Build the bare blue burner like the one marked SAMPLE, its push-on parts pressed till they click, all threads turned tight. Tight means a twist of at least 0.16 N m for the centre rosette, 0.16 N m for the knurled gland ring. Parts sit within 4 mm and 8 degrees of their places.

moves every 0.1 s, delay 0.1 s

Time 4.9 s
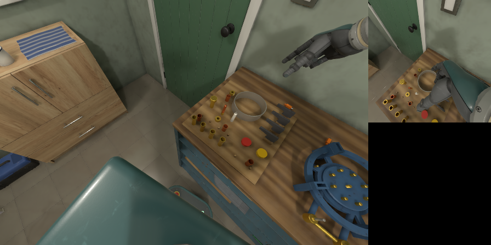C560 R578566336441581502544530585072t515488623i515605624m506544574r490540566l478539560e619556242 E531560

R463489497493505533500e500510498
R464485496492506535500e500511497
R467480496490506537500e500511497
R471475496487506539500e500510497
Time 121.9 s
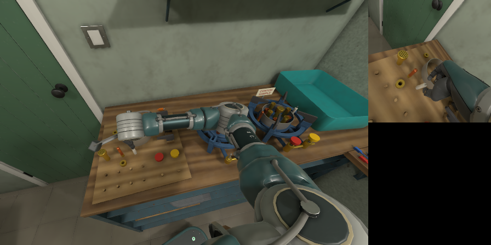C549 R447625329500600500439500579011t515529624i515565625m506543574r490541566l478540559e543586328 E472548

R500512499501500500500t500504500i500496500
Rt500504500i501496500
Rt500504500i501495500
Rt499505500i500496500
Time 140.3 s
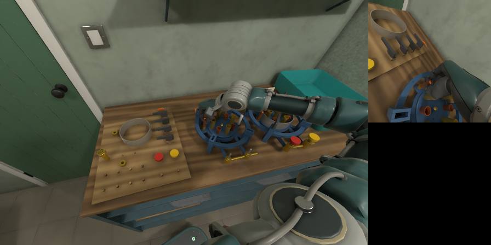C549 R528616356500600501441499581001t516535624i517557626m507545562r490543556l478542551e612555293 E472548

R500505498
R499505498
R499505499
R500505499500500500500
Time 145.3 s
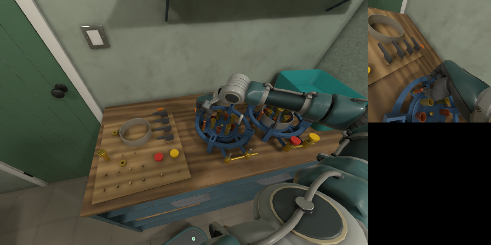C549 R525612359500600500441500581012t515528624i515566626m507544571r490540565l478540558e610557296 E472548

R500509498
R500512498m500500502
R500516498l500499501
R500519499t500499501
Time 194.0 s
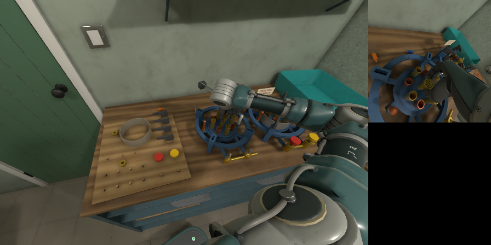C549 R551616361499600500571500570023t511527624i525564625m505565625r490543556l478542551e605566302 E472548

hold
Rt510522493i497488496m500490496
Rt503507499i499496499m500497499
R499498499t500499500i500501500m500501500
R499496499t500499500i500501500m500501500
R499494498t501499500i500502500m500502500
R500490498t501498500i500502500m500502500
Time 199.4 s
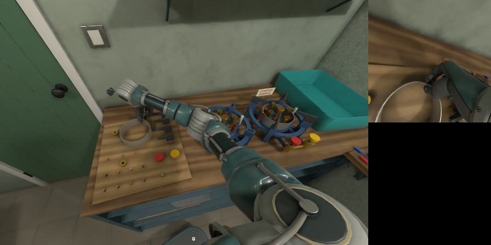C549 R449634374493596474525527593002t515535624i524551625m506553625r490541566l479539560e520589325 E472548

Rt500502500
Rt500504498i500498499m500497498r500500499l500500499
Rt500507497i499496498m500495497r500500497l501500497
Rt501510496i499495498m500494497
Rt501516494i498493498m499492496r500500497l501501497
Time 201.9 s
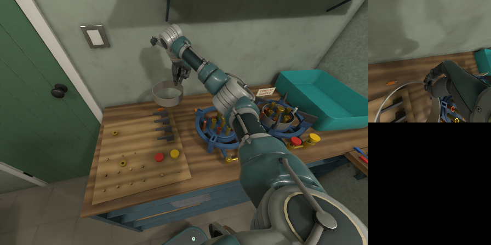C549 R499597403485596477554528579000t516538624i524550624m508551625r490543556l478542551e541568333 E472548

R562497486500510500500e551506490
R561499480499510500500t502518493i498495498m498490494
R559501475499509500500
R557502470500508500500
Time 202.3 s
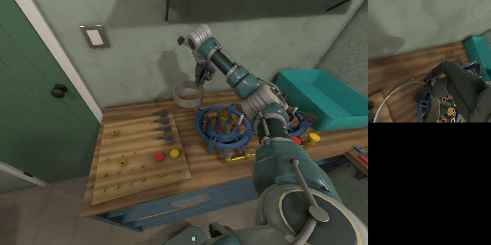C549 R525597397481596480566528570000t516538624i524550624m508551625r490543556l478542551e564571328 E472548

R556503467499508500500
R554504464499508500500
R551506463499507500500e552489463
R546508465499506500500e548479462
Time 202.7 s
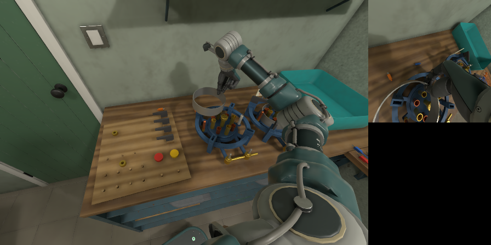C549 R550599384479596482574527562000t516538624i523550624m509550625r490543556l478542551e588572316 E472548

R537508469499505500500e539478464
R526510476500504500500
R515509485
R506504494499501501500
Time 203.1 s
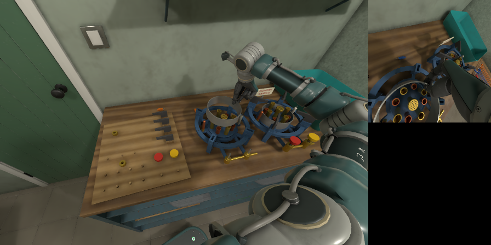C549 R564604373478596484578527557000t516538624i523550624m509550625r490543556l478542551e605563302 E472548

R501500498
Ri499496499m497489494
hold
hold
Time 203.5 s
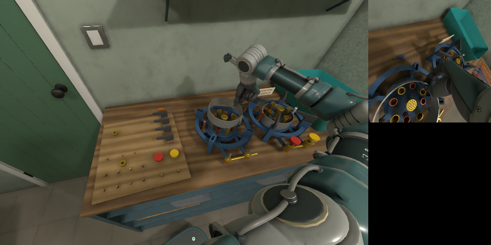C549 R565604372477596483578528556000t516538624i523550625m509550625r490543556l478542551e607561299 E472548

hold
hold
R501500501497497500500
R502501502495494500500
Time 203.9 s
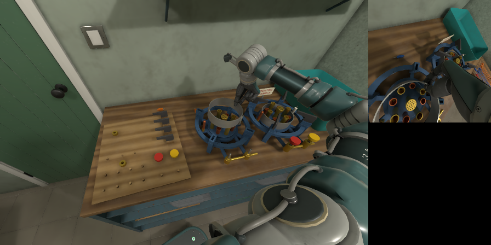C549 R565604372478596483578528556000t516538624i523550625m509550625r490543556l478542551e607561299 E472548

R501502501496496500500
R500503500
R500509499
R501516499499500502500
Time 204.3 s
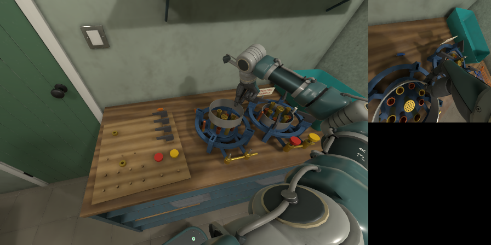C549 R566606372479595477575531558000t516538624i523550625m508550625r490543556l478542551e606563301 E472548

R502521499498500503500
R502524500498500504500
R502524501498500504500
R502522500497500503500
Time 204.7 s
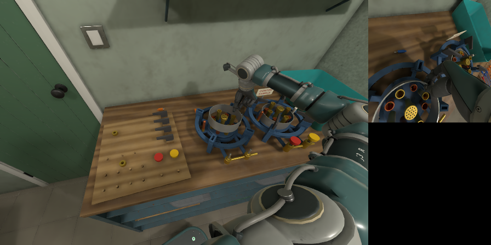C549 R567616373475593474574536558000t516538624i523550625m508550625r490543556l478542551e606564300 E472548

R500518499498500502500
R499513499
R499509498
R499506498
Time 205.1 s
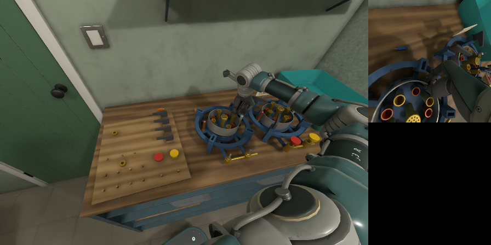C549 R567624373473592472573539557000t516538624i523550625m508550625r490543556l478542551e606565300 E472548

R498503497
R496501496501500499500
R496499496502500498500
R497499497503500496500
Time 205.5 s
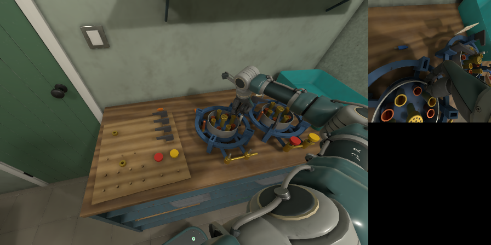C549 R566625373474593474573537557000t516538624i523550625m508550625r490543556l478542551e606566300 E472548

R498500498503500496500
R499500498502500497500
R499500498501500498500
hold
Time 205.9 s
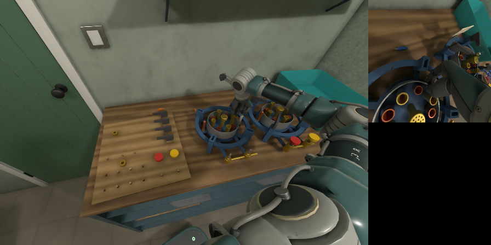C549 R566625373479595477575531559000t516538624i523550625m508550625r490543556l478542551e606566300 E472548

hold
R501500499t501514495i499497499m497492496
Rt500505499i500499500m499497499
R502499500t500499500i500501500m501501500
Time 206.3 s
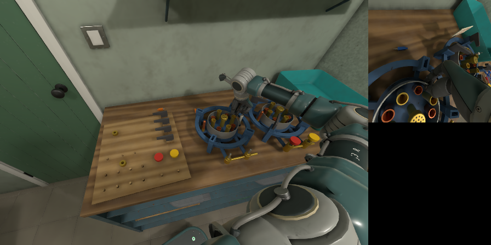C549 R566625373479595478575530559000t516538624i523550625m507550625r490543556l478542551e606566300 E472548

R502497500t500499500i500501500m501502500
R501494500t500499500i500502500m501503500
R501489500t500499500i500503500m501503500
R501484499t500496499i500508500m501507500r500499501l500499501
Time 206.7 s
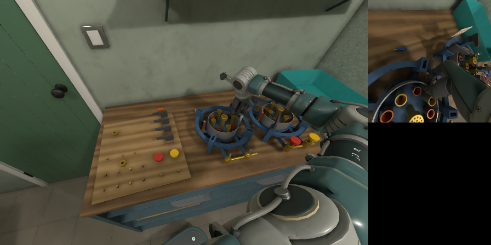C549 R567624373479595477575531559003t516534625i523552625m508552625r490543556l478542551e606566300 E472548

R500481499t500495499i500508500m499509500r500497503l500500503
R499480499t499496499m499507500r500498506l500499504
R499481499t499500500m498503500r500499504l501497504
R499488499t500503500r500500503l501498505
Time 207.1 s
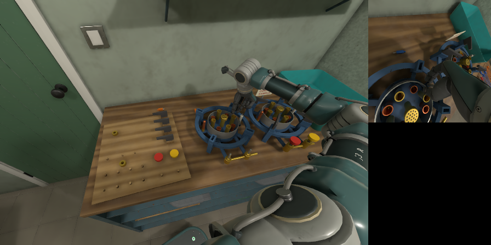C549 R567616373479595477575530559016t515530624i523560625m508561625r490540560l478541554e606564300 E472548

R500495498r500500502
Rt500502500r500500502
Rr500500502l500500502
R498499498500499500500t500497500i500504500m499504500r500500502
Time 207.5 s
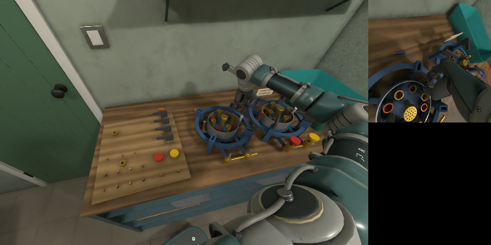C549 R567614373479595477575531559013t515533624i523560625m507561625r490540563l479539558e606564300 E472548

R490493497501496499500t500494500i500506500m499506500r500500502
R480488496502493498500r500500502
R464488493503487498500
R450491490504481497500
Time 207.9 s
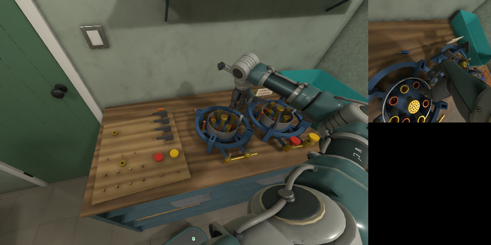C549 R561611372483596478571528565024t515528624i523566625m506566625r490540566l478539560e605565301 E472548

R441495488505477497500
R437499488506476497500e480516518
R436501487506476498500
R436503487506475499500
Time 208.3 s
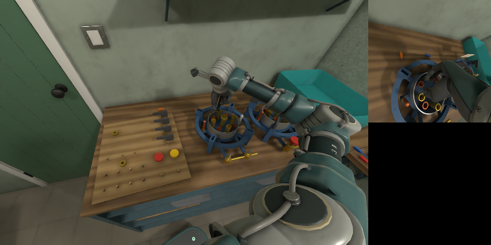C549 R536610368495598481545519587025t515527624i523566625m506567625r490540566l478539560e598572308 E472548

R437506487507475499500
R437508486507476500500
R437510486507476501500
R439512487506476501500
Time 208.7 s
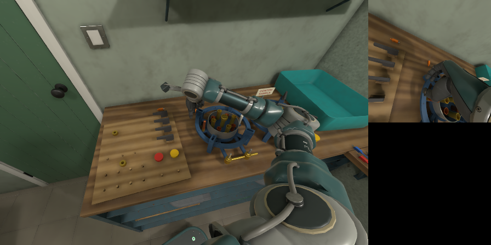C549 R509613363501600490510509599025t515527624i523566625m506567625r490540566l478539560e585580316 E472548

R445516488506478501500e476515508
R453519489505481502500e480513505
R468520492503487502500e487512501
R482518495502493502500e494510498
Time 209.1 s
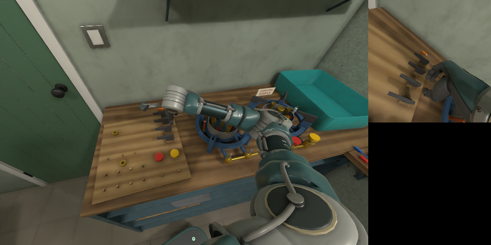C549 R487620358502600499479502598025t515527624i523566625m506567625r490540566l478539560e573587321 E472548

R492511497501497501500e499505498
hold
R500500499
hold
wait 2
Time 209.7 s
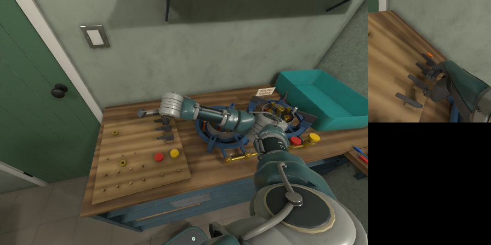C549 R483624358501600500475500597025t515527624i523566625m506567625r490540566l478539560e571590320 E472548

hold
R500510499t500504500i500496500m500496500
R500520499501501500500
R500522498t500504500i500496500m500496500
R499517498t500503500i500495500m500496500
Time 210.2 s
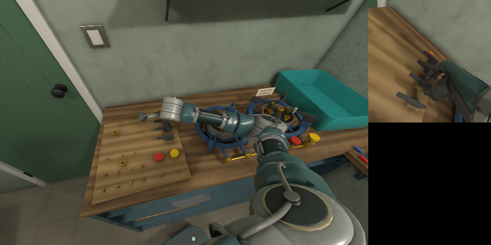C549 R484630358501600500475500597018t515530624i523563625m506563625r490540566l478539560e571592319 E472548

R499510498t500503500m500496500
Rt500503500i500495500m500496500
R500500499t500503500i500495500m500496500
Rt500503500i500495500m500496500
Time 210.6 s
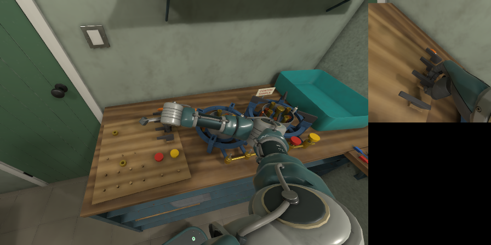C549 R483634358501600500475500597010t515534624i524558626m506559625r490540566l478539560e571594318 E472548

Rt500503500i500500499m500496500
Rt500499500m500496500
Rt500501500i500497500m501500500
Rt500506498i499495499m500498498r500500498l501500498
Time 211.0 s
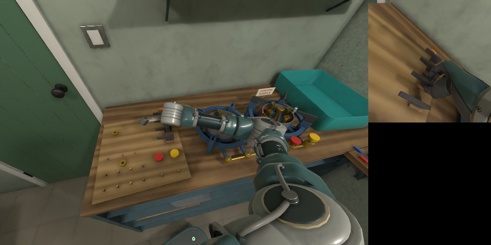C549 R484634358501600501475500597007t515534624i524557625m506556626r490540566l478539560e571594318 E472548

Rt500507498i499494499r500500497
Rt500507498m500496498l501500497
Rm500497499r500500497
Rr500500497l500500497
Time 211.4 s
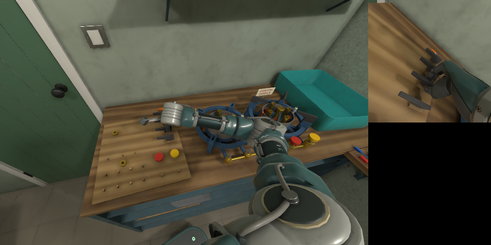C549 R484634358501600501475500597005t515535624i524555626m506555625r490540563l479539557e571594318 E472548

Rr500500497
Rt501508498i499494498m500497499r500500497l500500498
Rt501513496i499492497m499494498l500501498
Rr500501498l501501498
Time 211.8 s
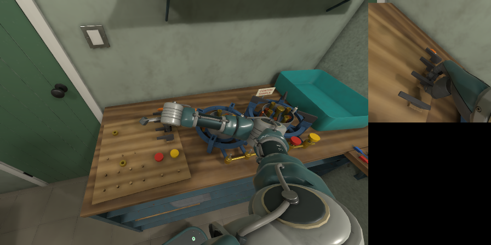C549 R484634358501600501475500597004t515536624i524555626m507555625r490540560l479539554e571594318 E472548

Rt501513496i498491497m499494497r500501498l500501498
Rl500501498
R499497498r499501498
R499493498
R500488499
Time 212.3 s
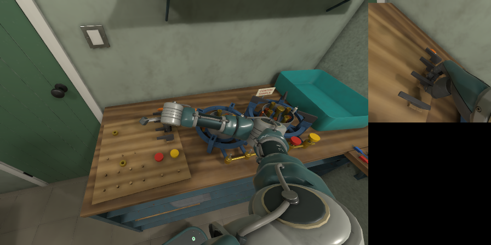C549 R484634358501600500475500597004t515536624i524554626m506555625r490541557l478541552e571594318 E472548

R500484499t501514495m500495498r500502499l500501499
R500482499
R501480499
R506476501500498500500
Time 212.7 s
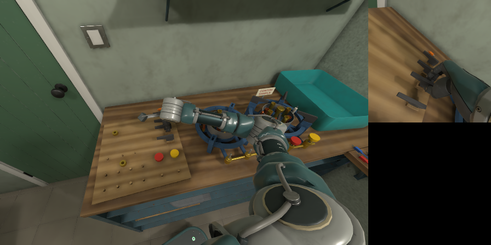C549 R484628358501600501475500597004t515536624i524554626m506555625r490543556l478542551e571592319 E472548

R515471504501496500500
R532469509502492500500e534473493
R546471514503489500500
R555475517504487500500
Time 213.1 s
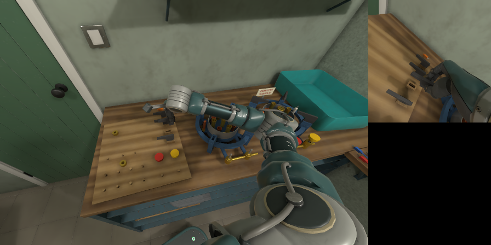C549 R491617360501600502469499595003t515536624i524554626m506555625r490543556l478542551e579585318 E472548

R559480518504485500500
R560484519504485500500
R560487519503485501500
R560491519503485501500
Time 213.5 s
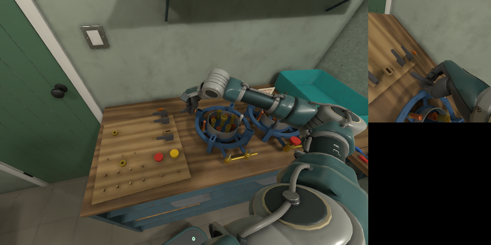C549 R516608369500600507450494586003t515536624i524554626m506555625r490543556l478542551e601569305 E472548

R561492519504485501500
R560495519504485502500
R559497519504486502500
R555501518504486502500
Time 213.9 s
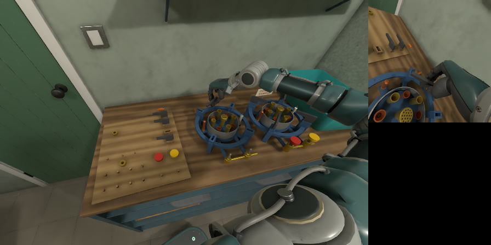C549 R542605378496599511432489572003t515536624i524554626m506555625r490543556l478542551e612553292 E472548

R550504516504487502500t503513495i498491496
R537508511503490501500
R523510506502493500500
R510507501
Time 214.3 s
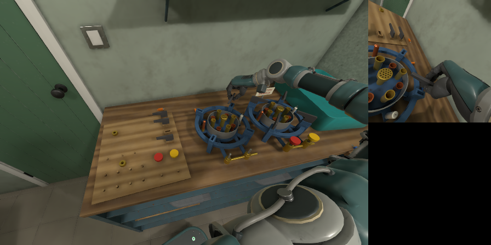C549 R564607386490598515421483558003t515536624i524553625m506555625r490543556l478542551e613551289 E472548

R502502499
hold
hold
hold
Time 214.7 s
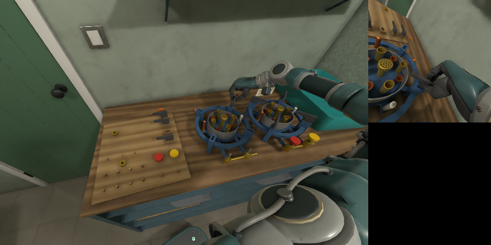C549 R567609387490598516419483556003t515536624i524553625m506555625r490543556l478542551e613552290 E472548

hold
hold
hold
hold
R499498498
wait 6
R499499498
R499501499501501500500t503514496i497490496
R499502499
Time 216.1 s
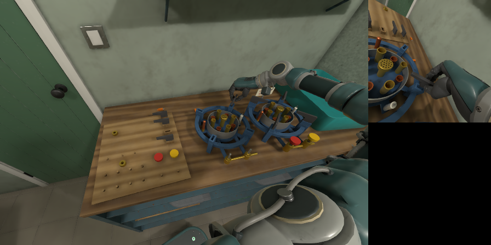C549 R567609387490598516419483556003t515536624i524553625m506555625r490543556l478542551e613551290 E472548

R499503498501501500500
R499503498
R500502497
R500501496
